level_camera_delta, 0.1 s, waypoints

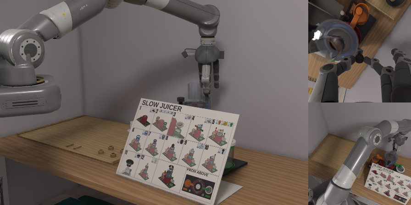R 208 313 1600, 0 100 0, 23 0 97, 21, tips 0 -24 175, 30 98 175, 0 21 177, -30 98 175. Base. Camera 595, 0 22 97, 100 2 0

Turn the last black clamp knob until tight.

R500499500500471500503t500497500i500502499m500502500r500500500 B500500500
